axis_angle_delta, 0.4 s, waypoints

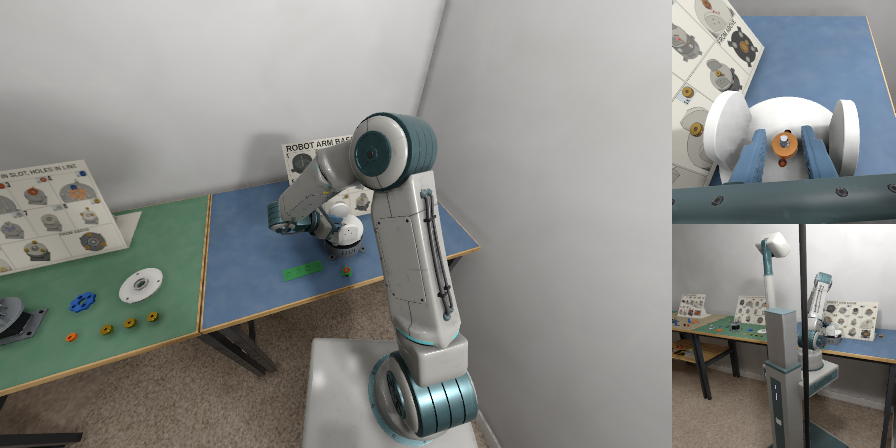R 494 150 97, 42 -70 -57, -86 -52 1, 34. Base. Head 2 48. Camera 3 153 643, 67 2 -74, 4 -100 0

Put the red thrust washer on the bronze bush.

position: -2.8 5.4 2.5; rotation: 0.72 0.47 0.50 9.8
base: 0.0 0.0 0.0
head: 0.0 -0.2
